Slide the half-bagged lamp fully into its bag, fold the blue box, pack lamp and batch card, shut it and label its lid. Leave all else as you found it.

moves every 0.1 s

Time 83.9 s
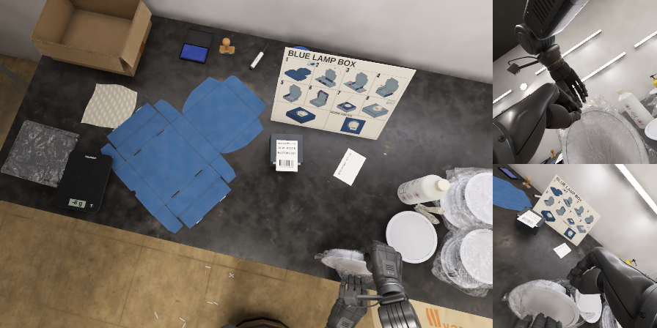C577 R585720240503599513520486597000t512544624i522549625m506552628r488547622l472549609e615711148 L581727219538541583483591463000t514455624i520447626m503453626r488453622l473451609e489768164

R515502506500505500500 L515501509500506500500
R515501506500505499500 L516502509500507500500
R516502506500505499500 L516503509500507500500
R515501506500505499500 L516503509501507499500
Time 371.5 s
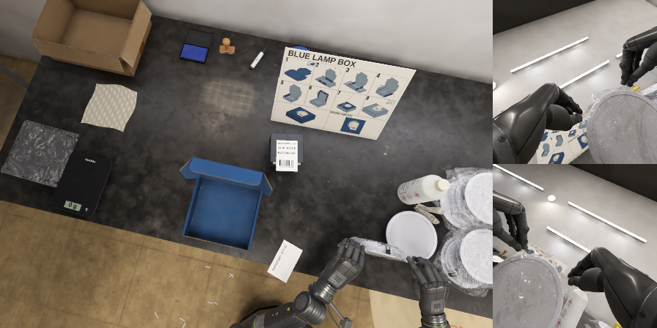C577 R619728232486546588493411545000t514542626i521552626m502547626r487547622l473549609e662755114 L582728242556545570472589465000t516460625i522449626m503455625r488453621l472451609e496774164

R482487497 L482487496e484495508
R475482496 L475482495500498500500e476491512
R475484496499500500500 L475484495499498501500
R476483496 L476484495499498501500
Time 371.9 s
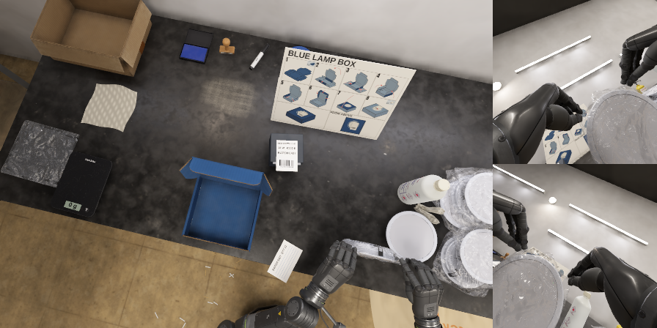C577 R610722231485546588493411546000t514542626i521552626m502547626r487547622l473549609e660755118 L573722240554546571472589463000t516460625i522449626m503455624r488453621l472451609e488771167

R478484496 L477484495500498500500
R477484497 L477484495500498500500
R476484497499500499500 L477484495500498500500
R476483496 L476483495500498500500
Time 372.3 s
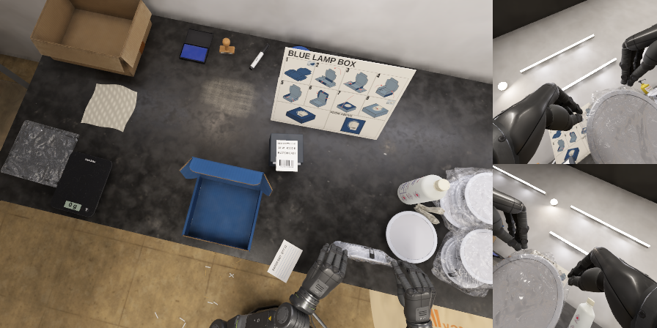C577 R602716230486547587492412546000t514542626i521552626m502547626r487547622l473549609e657754124 L565716238552546572473589462000t516460625i522449626m503455624r488453621l472451609e483770168

R478484496 L478484495500498500500
R485490497 L486489496
hold
R500498499 L499499499
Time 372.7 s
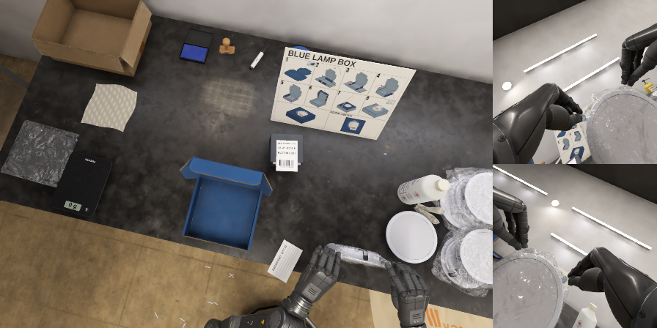C577 R597713229486547587492412547000t514542626i521552626m502547626r487547622l473549609e654753129 L560713238551547573474589462000t516460625i522449626m503455624r488453621l472451609e479768169

hold
hold
hold
hold
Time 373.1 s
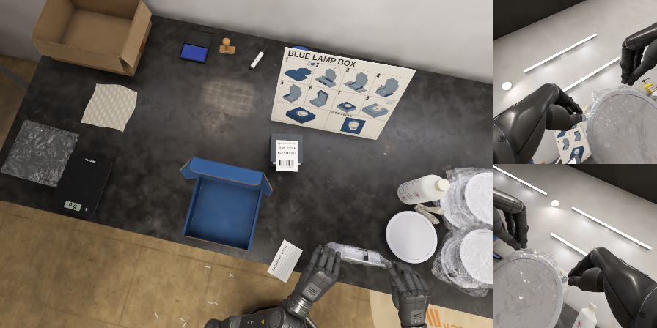C577 R597713229486547587492412546000t514542626i521552626m502547626r487547622l473549609e654753129 L560713238551547573474589462000t516460625i522449626m503455624r488453621l472451609e479768169

hold
B501505500
B501513500
B502524500
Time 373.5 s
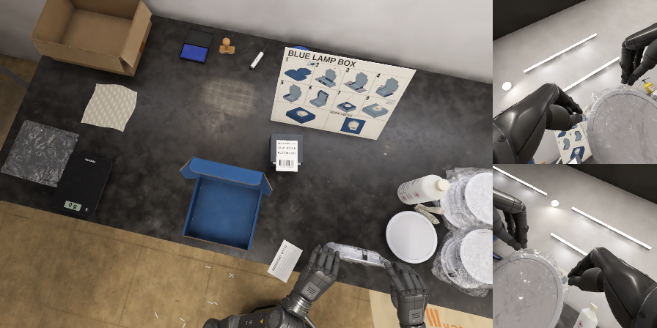C577 R597713230486547587493412546000t514542626i521552626m502547626r487547622l473549609e652753130 L559713238550547573473588462000t516460625i522449626m503455624r488453621l472451609e477768170

B503534500
B504544500
B505551499
B506558499
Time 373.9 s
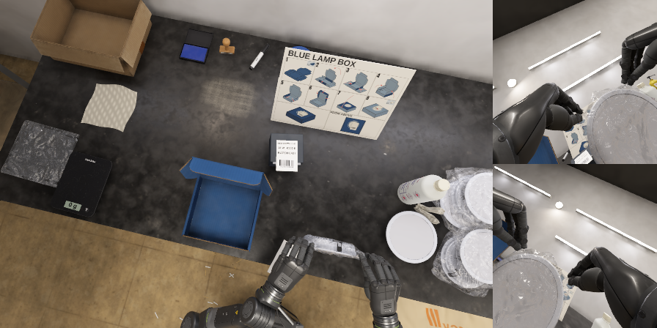C577 R577713236486547587492412546000t514542626i521552626m502547626r487547622l473549609e636753135 L540713244551547573474589462000t516460625i522449626m503455624r488453621l472451609e461768175

B506563500
B506568500
L498498499500500500500 B507571500
B507573499
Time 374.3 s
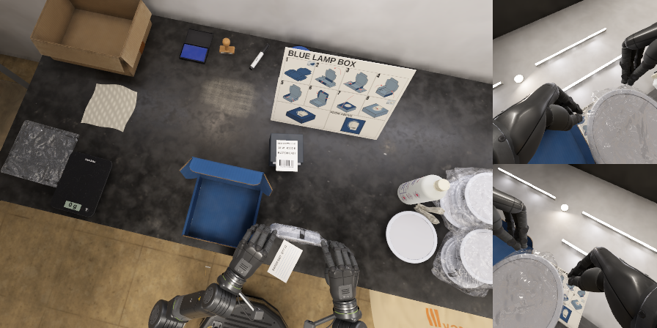C577 R551713245486547587492412546000t514542626i521552626m502547626r487547622l473549609e611753143 L513713253551547573473588462000t516460625i522449626m503455624r488453621l472451609e435768184

B507573500
B507571500
B507570500
B506565500
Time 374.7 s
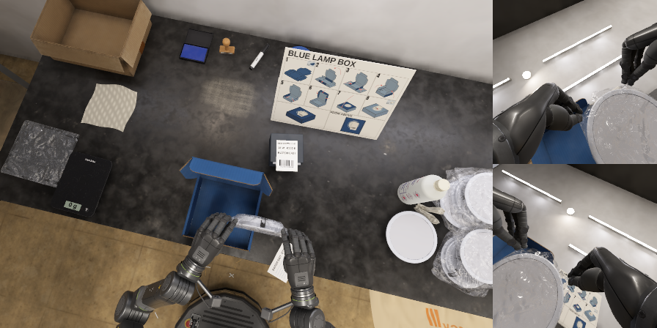C577 R523713253486547587492412546000t514542626i521552626m502547626r487547622l473549609e582753153 L486713262551547573473588462000t516460625i522449626m503455624r488453621l472451609e407768193

B506560499
B506552499
B505543499
B503535500
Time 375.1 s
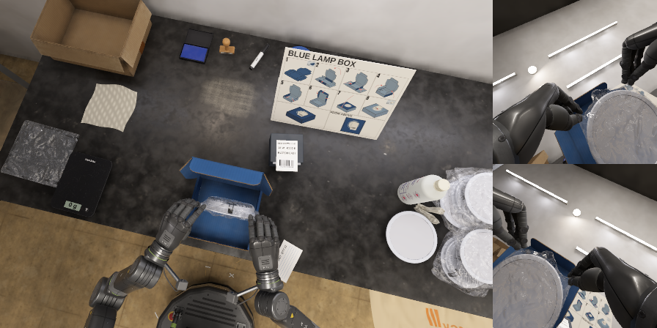C577 R503713261486547587492412547000t514542626i521552626m502547626r487547622l473549609e562753159 L466713270551547572473588462000t516460625i522449626m503455624r488453621l472451609e387768201

B502525500
B501516500
hold
hold
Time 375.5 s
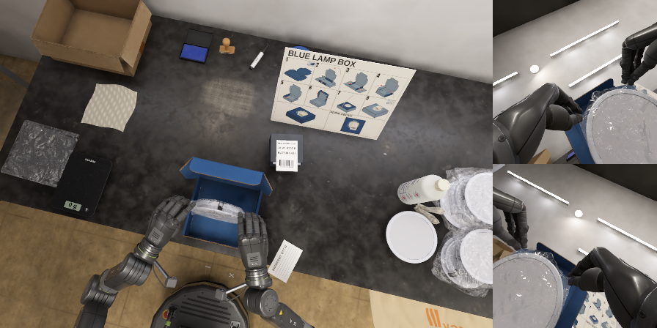C577 R497713263486547587492412547000t514542626i521552626m502547626r487547622l473549609e555753162 L460713271551547572473588462000t516460625i522449626m503455624r488453621l472451609e379768203

hold
hold
hold
hold
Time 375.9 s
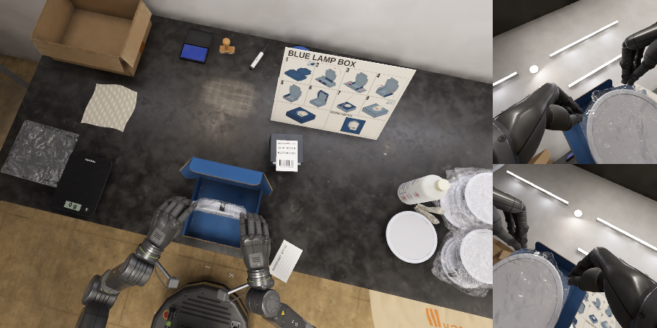C577 R498713262486547587492412547000t514542626i521552626m502547626r487547622l473549609e555753161 L461713271551547572473588462000t516460625i522449626m503455624r488453621l472451609e380768203

hold
hold
hold
hold
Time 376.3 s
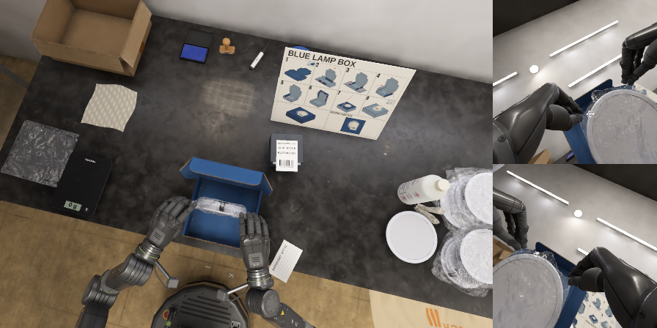C577 R498713262486547587492412547000t514542626i521552626m502547626r487547622l473549609e555753162 L461713271551547572473588462000t516460625i522449626m503455624r488453621l472451609e380768203

hold
hold
hold
hold
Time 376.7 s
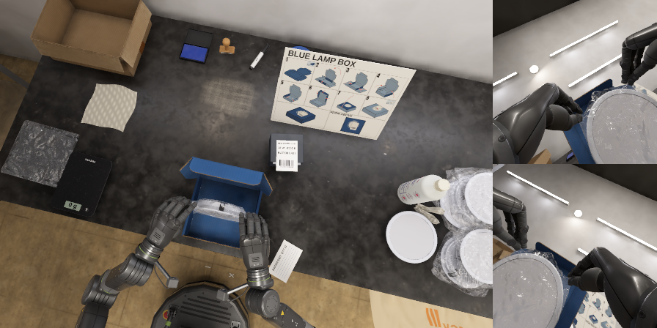C577 R498713262486547587492412547000t514542626i521552626m502547626r487547622l473549609e555753162 L461713271551547572473588462000t516460625i522449626m503455624r488453621l472451609e380768203

R500504504500501500500 L500504504500499500500
R500510509499502500500 L501509509499498501500
R500514512498503500500 L502513512499497501500
R501513512499503499500 L502512512499497501500
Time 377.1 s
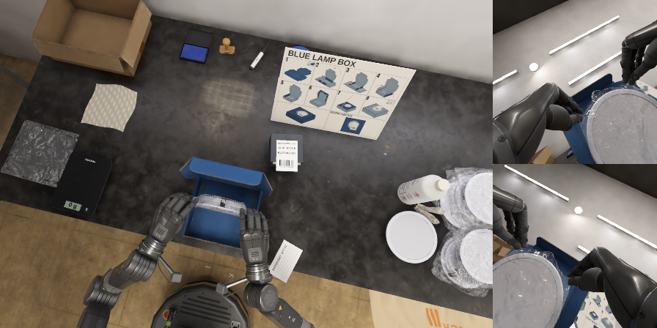C577 R499717266489549587494413548000t514542626i521552626m502547626r487547622l473549609e553755162 L461717275548548573473588460000t516460625i522449626m503455624r488453621l472451609e381769202

R501512512499503500500 L502513512499497500500
R501512512499503500500 L501513512499497500500
R501512512499503500500 L501513512499497501500
R501513512499503499500 L501512512499497501500
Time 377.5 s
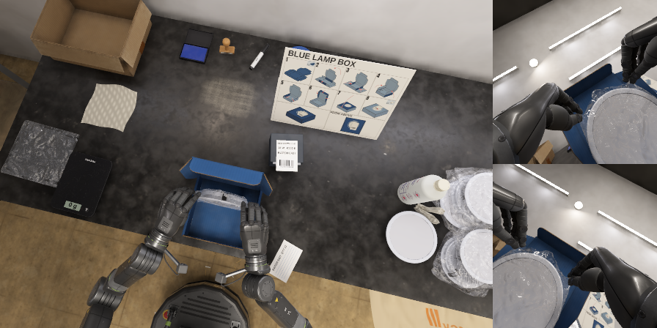C577 R499723271492550586495413550000t514542626i521552626m502547626r487547622l473549609e549758164 L462723280545550574474587457000t516460625i522449626m503455624r488453621l472451609e383771201

R501513511499502500500 L502512512499498501500
R501513511498502500500 L503512511499498500500
R502512512498503500500 L503513511499497501500
R502512512 L503513511499497501500
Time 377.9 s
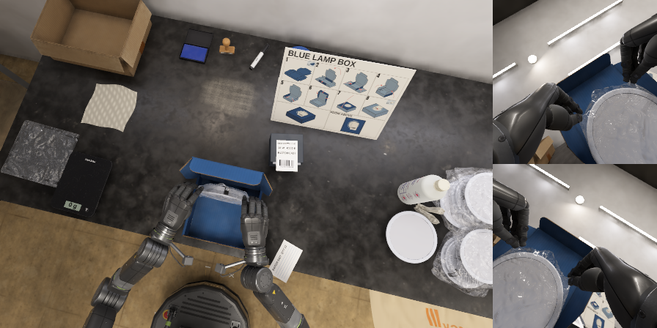C577 R500728276495552585497415552000t514542626i521552626m502547626r487547622l473549609e546760165 L463728285542551575475586455000t516460625i522449626m503455624r488453621l472451609e386772200

R502512512499502500500 L502513512499498501500
R502512511499502500500 L502512511499498500500e501498502
R501510506 L501510507
R501509501 L500508502
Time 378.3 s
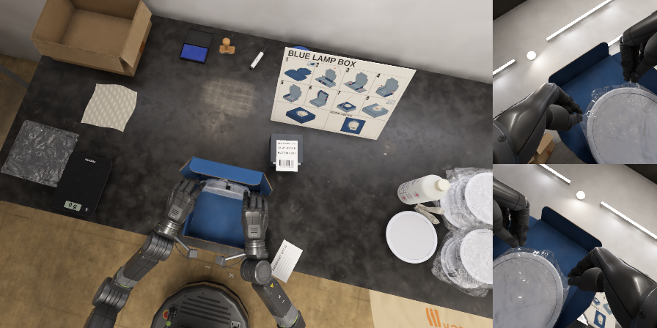C577 R501734280497553585498415553000t514542626i521552626m502547626r487547622l473549609e542762166 L464734289540553575476585453000t516460625i522449626m503455624r488453621l472451609e387772200

R500508499 L499508499
R499507497 L499507497
R497505491498499499500e506500495 L497506491498501501500
R496504483497498499500e512496492 L496504484497502502500
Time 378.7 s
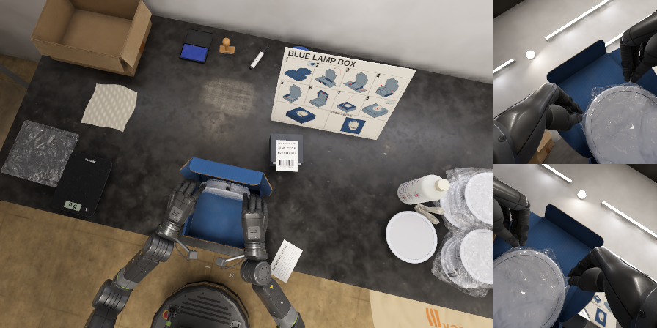C577 R501737278496554584497416554000t514542626i521552626m502547626r487547622l473549609e542764165 L464737287540554574475584452000t516460625i522449626m503455625r488453621l472451609e387773198

R496502479496497499500 L494502479496503502500
R495503478496497500500 L494502478496503502500
R495503479495497500500 L494503478496504503500
R494505479494497500500 L495505479496504503500
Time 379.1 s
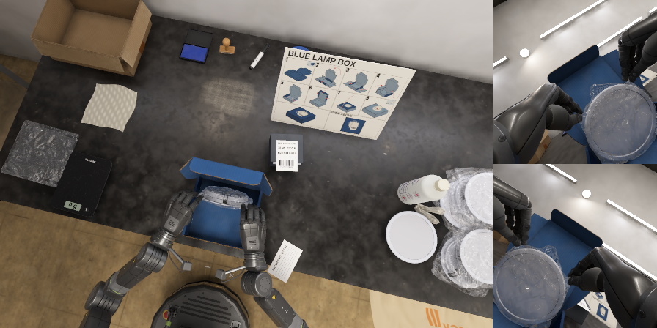C577 R499738270493559580495419559000t514542625i521552626m502547626r487547622l473549609e548762160 L462738278542559569469581450000t516460625i522449626m503455625r488453621l472451609e381774197

R495505480494496499500 L494506480495504503500
R495506480494496499500 L494507480495504503500
R496507481494496499500 L495507481494504504500
R496508481493495499500 L495508481494504504500
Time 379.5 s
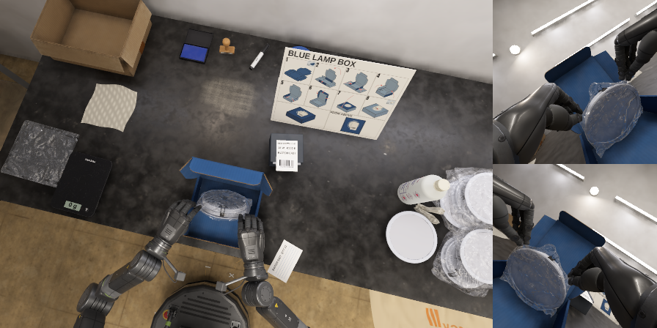C577 R497742262490565575490424565000t514543625i521552626m502547626r487547622l473549609e553760157 L460742271542566562463575446000t516460625i522449626m503455625r488453621l472451609e374773195

R496510482492495499500 L495509483493505505500
R496511483491495499500 L495511483493505506500
R496512484490495498500 L496512485492505506500
R497512485489495498500 L496513485492505506500
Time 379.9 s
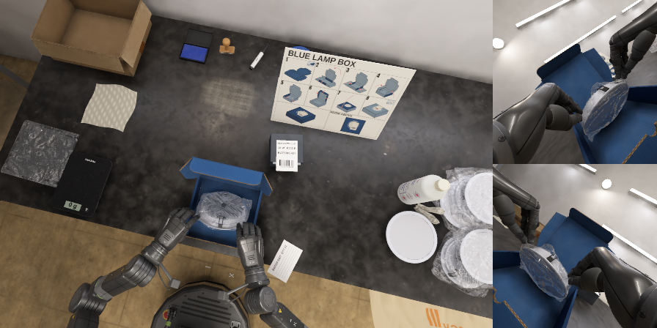C577 R496747255486574565484433573000t514543625i521552626m502547626r487547622l473549609e558756154 L458747264541574553454567441000t516460625i522449626m503455625r488453621l472451609e369772196

R496514487489494497500 L496514487491506507500
R497515489489494497500e511483500 L497515488491506508500
R497517490488494497500 L497516490491506508500
R498516492489495497500 L498516492492506507500
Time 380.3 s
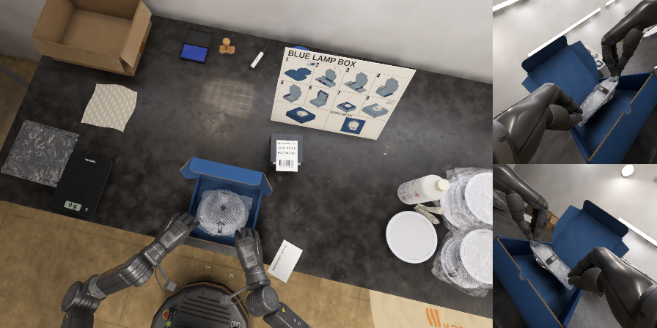C577 R494754251485584552476446581000t514543625i521553626m502547626r487547622l473549609e562750153 L457754259537584540443554438000t516459625i522449626m503455625r488453621l472451609e365768198

R499511495493496498500 L498511495494504505500
R499504498497498499500 L499504498
R500499499
hold
R500498499
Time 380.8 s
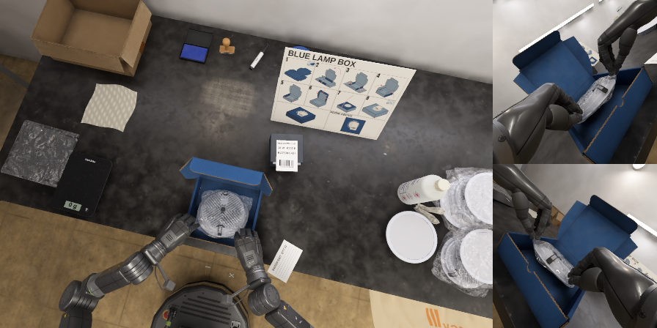C577 R494756250485587548473450582000t514544625i521553626m502547626r487547622l473549609e563748154 L457756258535587536440550437000t516459625i522449626m503455625r488453621l472451609e363767199

hold
hold
R500499499 L501499500
hold
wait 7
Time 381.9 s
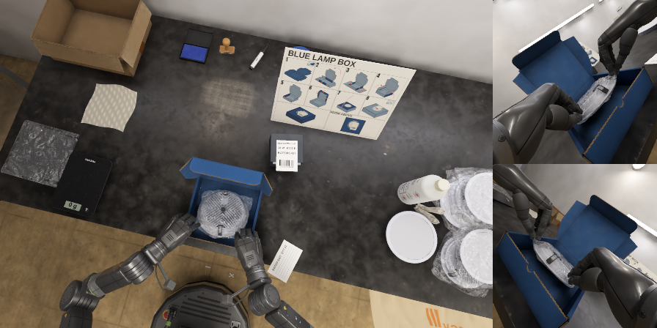C577 R494757250485587548473450582000t514543625i521553626m502547626r487547622l473549609e563748154 L457756259535587536440550437000t516459625i522449626m503454625r488453621l472451609e364767199

hold
hold
hold
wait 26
R500501501499499500500 L500501501499501501500
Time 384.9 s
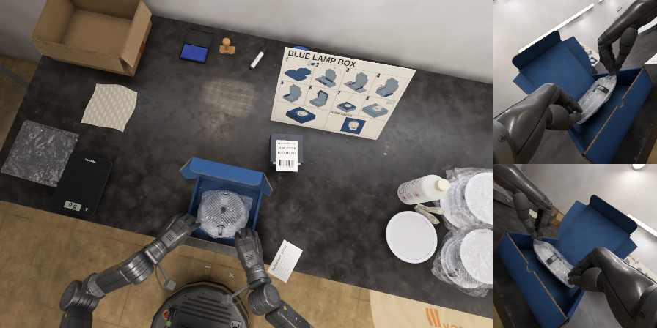C577 R494757250485587548473450582000t514543625i521553626m502547626r487547622l473549609e563748154 L457756259535587536440550437000t516457624i523447627m503454625r488453621l472451609e364767199

R501504503497499499500 L500504503498502502500
R501506505496498499500 L501506504498502503500
R500506505496498499500 L501507505497502503500
R501506505496498499500 L501506504497502503500
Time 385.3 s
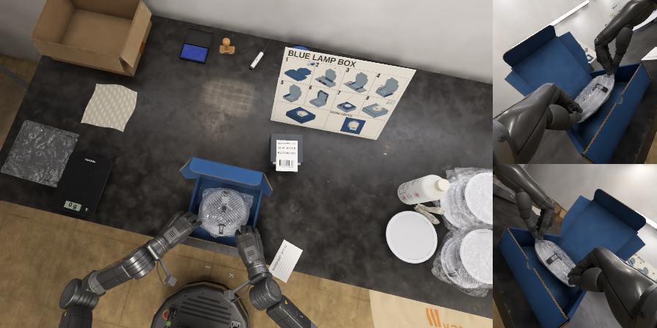C577 R495759252485589543470455584000t514544625i521553626m502547626r487547622l473549609e563747155 L458759260532589531436545437000t516457624i523447627m503454625r488453621l472451609e364765200

R501506504496497498500 L500506505497502503500
R501507504496497498500 L501506504497503503500
R500506504496497498500 L501507504497503504500
R500506504495497498500 L501506504497503504500
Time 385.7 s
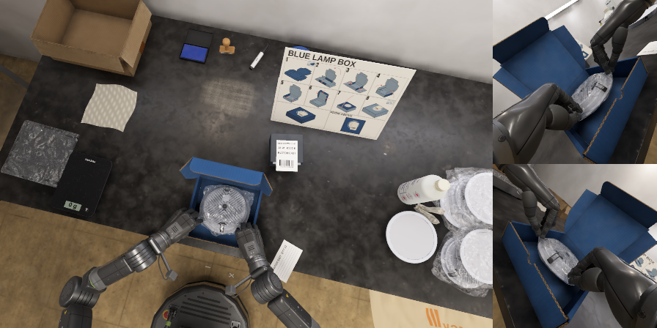C577 R495763254485592537466460585000t514544625i521553626m502548626r487547622l473549609e562745158 L458763262529592526432539438000t516456624i523447627m503454625r488453621l472451609e365763203

R500506504495497498500 L501506503497503504500
R500503502 L500503502t503472486
L500500500
hold
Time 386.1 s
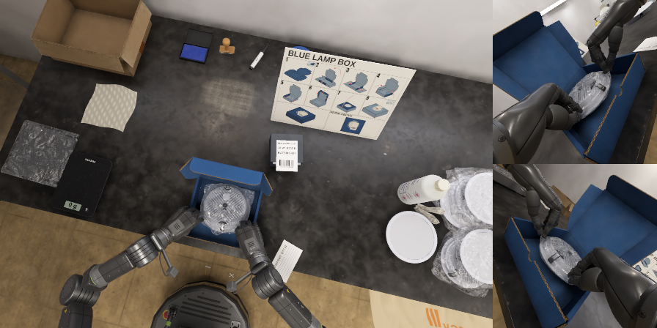C577 R495764255486593533463464586000t514544625i521553626m502548626r487547622l473549609e562744160 L459764263527593524430536439000t516456624i523447627m503454625r488453621l472451609e366762204

hold
hold
R498502498498498499500 L500502498498502502500
R497505496496496498500 L500505496497504503500e499494505
R496506495494495498500 L501506494496505504500e499493506
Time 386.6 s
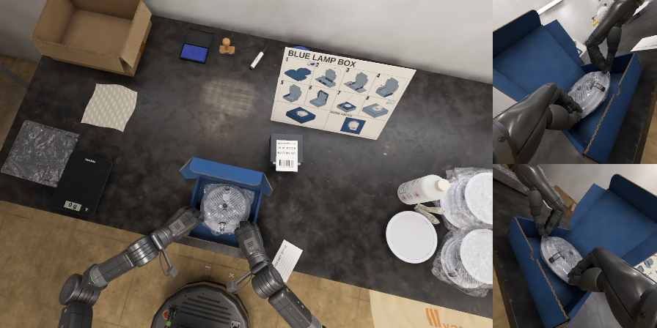C577 R495766254486594531461467586000t514544625i521553626m502548626r487547622l473549609e562744160 L459765263526594522428534440000t516456624i523447627m503454625r488453621l472451609e366761205

R497506495494495497500 L501508493496505505500
R497506496494495497500 L501511494495505505500
R497507496495495497500 L501514494495505505500
R497507497495496498500 L501517494494505505500
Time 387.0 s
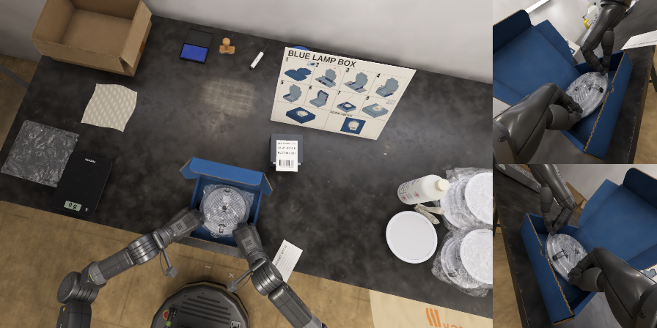C577 R494768252488597522454475585000t514544625i521553626m502548626r487547622l473549609e561742162 L459765261521596518422527444000t516456624i523447627m503454625r488453621l467450610e366758207

R496508497494496497500 L501519493493504506500
R496508498494496497500 L501522493492504505500
R497507498495496497500 L501524493491504505500
R499504499497497498500
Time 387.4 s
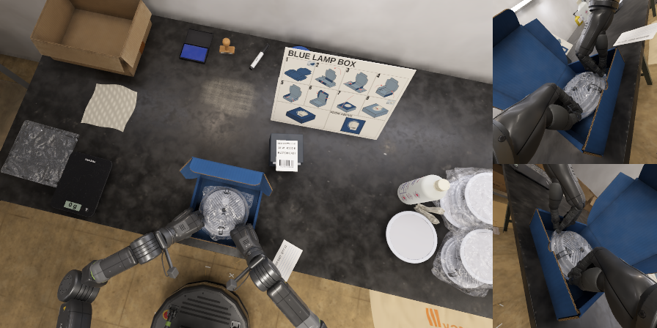C577 R493772250491598515449483584000t514544625i521553626m502548626r487547622l473549609e560741165 L459766260514598516417520448000t516456624i523446627m503454625r488453621l463451609e368756210

L501523495
R500500501
L501523496491501499500
hold
hold
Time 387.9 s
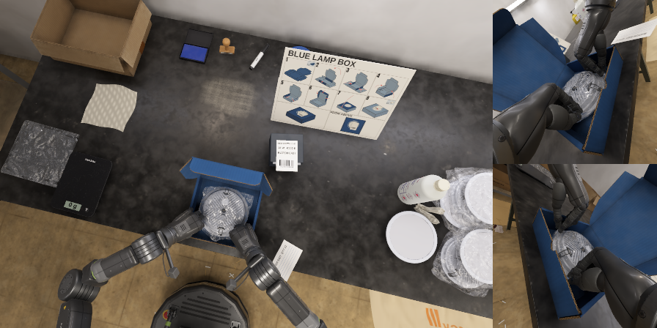C577 R492772250492599514447484583000t514544625i521553626m502548626r487547622l473549609e560741165 L459766259512598516416519448000t516456624i523446627m503454625r488453621l463451609e368755210

hold
R501500502
R501501503
R502502503
R501501503
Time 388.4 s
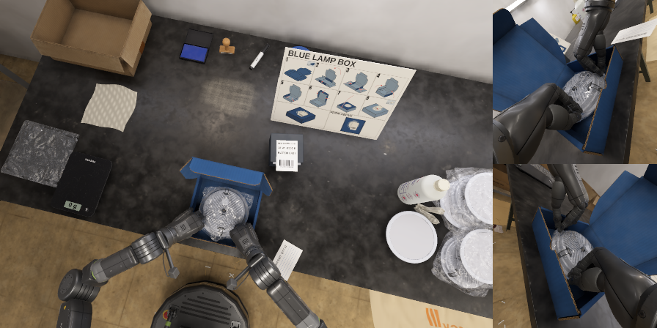C577 R493773250492599514447484583000t514544625i521553626m502548626r487547622l473549609e559741165 L459766259512598516417519448000t516456624i523446627m503454625r488453621l463451609e368755210

hold
hold
hold
L500516496491501498500
L500509497
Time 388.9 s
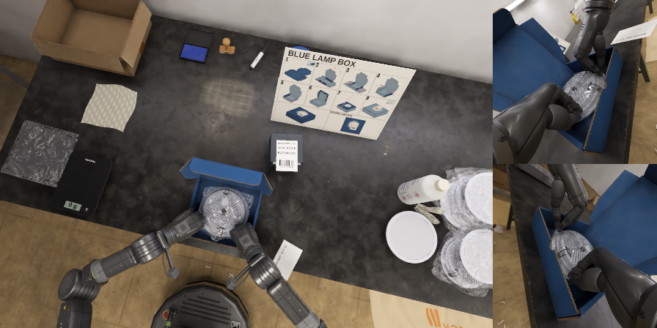C577 R493773251492599514447484583000t514544625i521553626m502548626r487547622l473549609e559741165 L459766259512598515416519448000t516456624i523446627m503454625r488453621l462450609e368755210

L500502498492501497500
L500496498
R500499499 L501496497
L502494498497500499500
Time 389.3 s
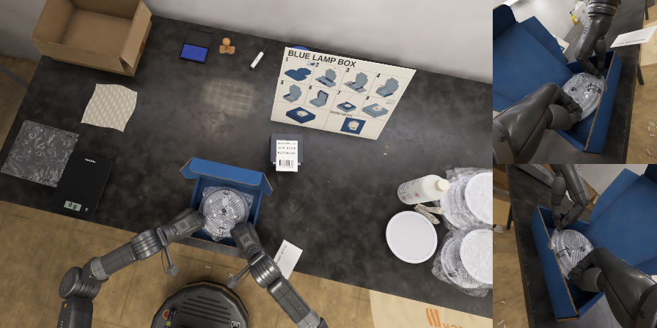C577 R493773251492599513447484584000t514544625i521553626m502548626r487547622l473549609e560741165 L460766259514599510416517448000t516456624i523446627m503454625r488453621l471451610e369755211

L503496497
L504498498498500500500
L503502498
L501506499
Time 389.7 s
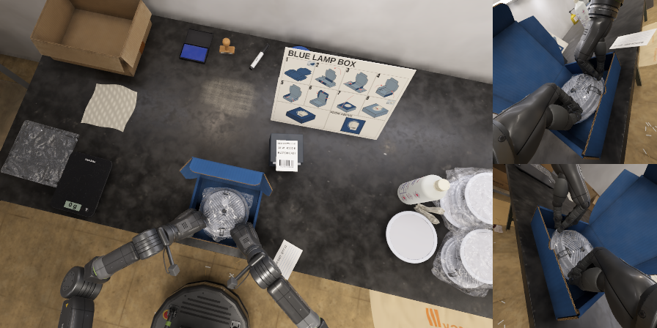C577 R493773251492599513447484583000t514544625i521553626m502548626r487547622l473549609e560741165 L461766258514599508416516447000t516456624i523446627m503454625r488453621l472451610e370754211

L499508498
L499508498
L499508498
L499508499
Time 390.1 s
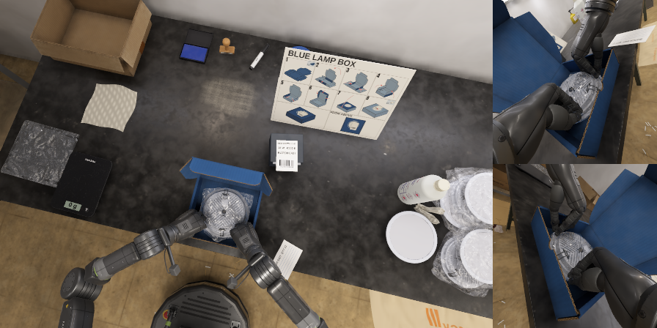C577 R493773251492599513447484583000t514544625i521553626m502548626r487547622l473549609e560741165 L461769258514599508416516448000t516456624i523446627m503454625r488453621l472451610e369756210

L498509499
L498508499501500500500
L498505499
hold
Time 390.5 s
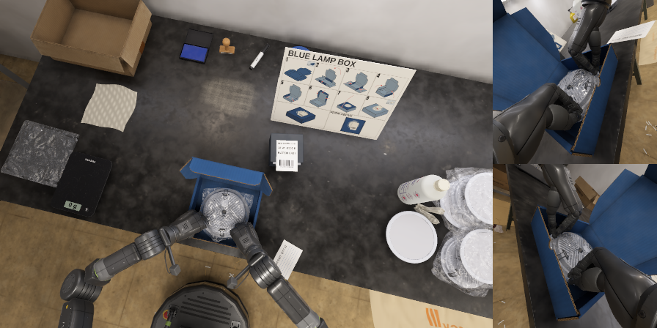C577 R493773251492599513447484583000t514544625i521553626m502548626r487547622l473549609e560741165 L460772258514599508416516448000t516456624i523447627m503454625r488453621l472451610e369757209

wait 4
L499500499
hold
hold
hold
R500499502 L501500502
R501499505 L501500505
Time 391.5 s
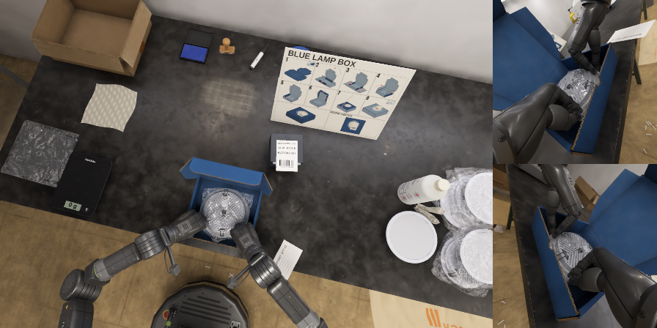C577 R493773251492599513447484583000t514544625i521553626m502548626r487547622l473549609e559741165 L460772258514599508416516448000t516456624i523447627m503454625r488453621l472451610e369758209

R501499507 L502500506
R500499507 L501500506
R500499504 L501499504
Re500497502
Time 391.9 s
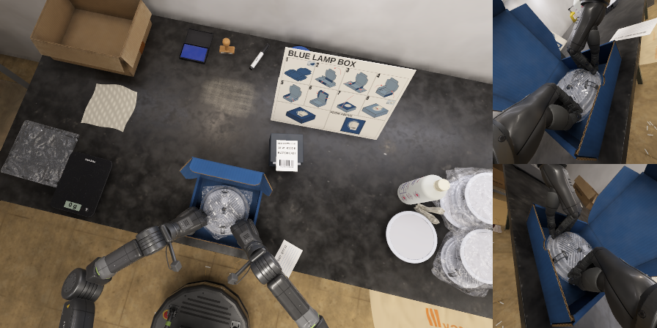C577 R493773254492599513447484583000t514544625i521553626m502548626r487547622l473549609e558741167 L461773261514599508416516448000t515456624i523447627m503454625r488453621l472451610e370757210

hold
hold
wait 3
R499498498
R499498497
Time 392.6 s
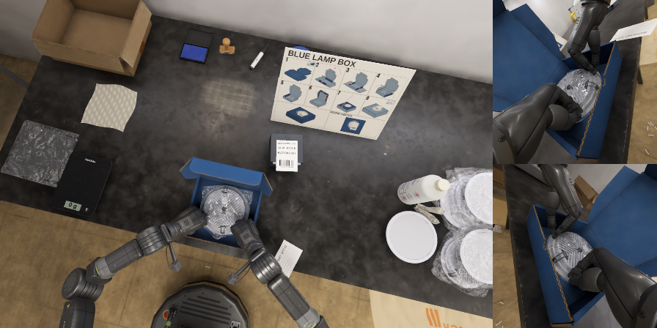C577 R493773254492599513447484583000t514544625i521553626m502548626r487547622l473549609e559740167 L461773261514599508416516448000t516456624i523447627m503454625r488453621l472451610e370757210

hold
hold
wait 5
Rt504525489i498483493m502494496r500503500l499502500 Lt502479490i497517493m502504497r500498501l500498500
R499498499t502507496i499495497m502504499r500510501l499507500 Lt501495497i498505497m501494500r500497499l499493500
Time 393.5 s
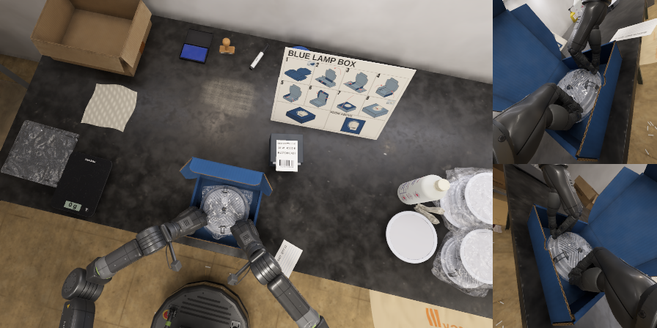C577 R493773253492599513447484583000t513544625i518554626m502549626r487548622l472550609e559740167 L461773261514599508416516448000t517455624i526447627m503455624r488452622l472450609e370757210

Rt502491499i501507500m502511500r499512500l499512500 Lt499509500i497493500m501489500r499485502l499485501
Rt502488500i502505499m501511500r500508500 Lt499513501i495492499m499484501r500488500l500488500
Rt502487500i502508499m500509500r500507499 L500499498t499516502i497491499m500484502r500490500l501494499
Rt500492500i501505499m501511500l501505500 Lt499509501i499495499m500487502l501498499
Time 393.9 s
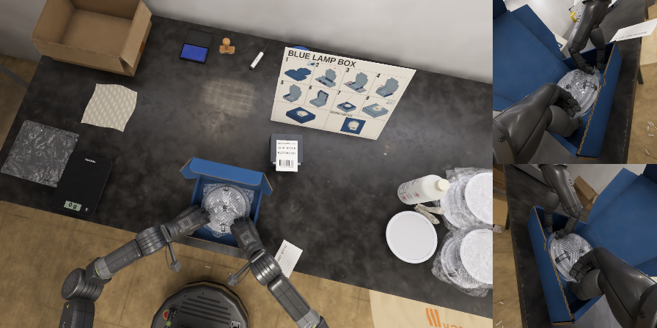C577 R493772253492599514447484584011t515533624i521561625m503557624r487559621l472561609e559740167 L460772261514599509417516447012t515468624i521438625m504443623r488439621l472438609e370757210

Rt500498500i501502500m501510501 Lt500502500i500499500m501489502
Rm502510502 Lm501489503
Ri500501500m501509502l500500499 Lm501489503l500499500
R498501499i499500500m500505503l499500500
Rm500505503 L502501498m500490503
R498501498i500499500 Lm500491503
